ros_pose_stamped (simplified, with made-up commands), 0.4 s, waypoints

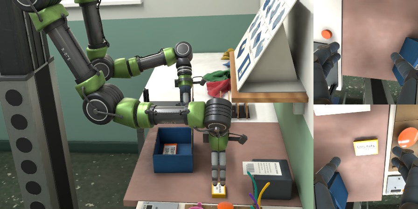R 579 -228 80, 0 0 -100, 2 -100 0, 100, tips 0 -59 145, 12 58 147, -12 58 147. L 441 218 92, 2 -2 -100, 9 -100 2, 99, tips 0 59 146, 12 -57 146, -12 -58 146. Base. Camera 599 -1331 776, -17 91 -39, 99 15 -7
right_pose: {position: {x: 0.5795, y: -0.2276, z: 0.0804}, orientation: {x: -1.000, y: -0.010, z: -0.001, w: 0.001}}
right_gripper: {position: 0.1001}
right_thumb: {thumb_x: 0.0000, thumb_y: -0.0591, thumb_z: 0.1455}
right_index: {index_x: 0.0115, index_y: 0.0578, index_z: 0.1468}
right_middle: {middle_x: -0.0115, middle_y: 0.0585, middle_z: 0.1467}
left_pose: {position: {x: 0.4414, y: 0.2179, z: 0.0923}, orientation: {x: 0.999, y: 0.047, z: 0.007, w: 0.010}}
left_gripper: {position: 0.0991}
left_thumb: {thumb_x: 0.0000, thumb_y: 0.0587, thumb_z: 0.1455}
left_index: {index_x: 0.0115, index_y: -0.0573, index_z: 0.1464}
left_middle: {middle_x: -0.0115, middle_y: -0.0577, middle_z: 0.1465}
base: {forward: 0.0000, left: 0.0000, turn_left: 0.000}

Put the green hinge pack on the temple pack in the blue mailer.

right_pose: {position: {x: 0.5796, y: -0.2274, z: 0.0803}, orientation: {x: -1.000, y: -0.010, z: 0.000, w: 0.000}}
right_thumb: {thumb_x: 0.0000, thumb_y: -0.0586, thumb_z: 0.1458}
right_index: {index_x: 0.0115, index_y: 0.0579, index_z: 0.1467}
right_middle: {middle_x: -0.0115, middle_y: 0.0586, middle_z: 0.1466}
left_pose: {position: {x: 0.5705, y: 0.2222, z: 0.0801}, orientation: {x: 0.998, y: 0.060, z: -0.003, w: -0.001}}
left_gripper: {position: 0.0996}
left_thumb: {thumb_x: 0.0000, thumb_y: 0.0588, thumb_z: 0.1454}
left_index: {index_x: 0.0115, index_y: -0.0577, index_z: 0.1463}
left_middle: {middle_x: -0.0115, middle_y: -0.0581, middle_z: 0.1464}
base: {forward: 0.0000, left: 0.0001, turn_left: 0.000}
